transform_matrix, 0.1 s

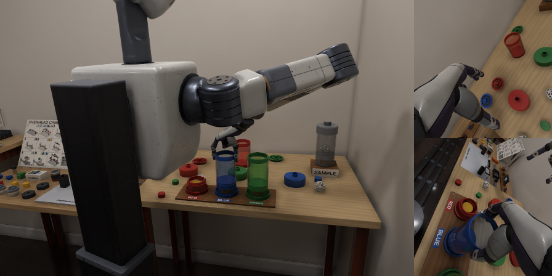R 413 -62 981, 1 0 -100, 2 100 0, 72, tips 13 4 124, 24 91 126, 6 91 125, -10 42 56, -22 42 51. L 506 221 1094, 3 -1 -100, -97 26 -3, 96, tips 15 10 124, 24 -103 125, 6 -104 125, -10 -40 66, -21 -39 59. Base. Camera -520 -517 1391, 83 47 -30, 48 -87 -5
right matrix: -1.000 0.021 0.008 0.413 0.021 1.000 -0.001 -0.062 -0.008 0.000 -1.000 0.981; gripper: 0.072; thumb: 0.013 0.004 0.124; index: 0.024 0.091 0.126; middle: 0.006 0.091 0.125; ring: -0.010 0.042 0.056; little: -0.022 0.042 0.051
left matrix: -0.261 -0.965 0.030 0.506 -0.965 0.260 -0.010 0.221 0.002 -0.031 -1.000 1.094; gripper: 0.096; thumb: 0.015 0.010 0.124; index: 0.024 -0.103 0.125; middle: 0.006 -0.104 0.125; ring: -0.010 -0.040 0.066; little: -0.021 -0.039 0.059
base: 0.000 0.000 0.000

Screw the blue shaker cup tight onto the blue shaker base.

right matrix: -0.978 0.206 0.004 0.411 0.206 0.978 -0.003 -0.062 -0.004 -0.002 -1.000 0.975; gripper: 0.057; thumb: 0.017 0.040 0.119; index: 0.022 0.073 0.126; middle: 0.006 0.073 0.123; ring: -0.010 0.042 0.057
left matrix: -0.261 -0.965 0.029 0.507 -0.965 0.260 -0.011 0.222 0.003 -0.031 -1.000 1.093; thumb: 0.015 0.010 0.123; index: 0.024 -0.104 0.125; middle: 0.006 -0.103 0.125; ring: -0.010 -0.040 0.065
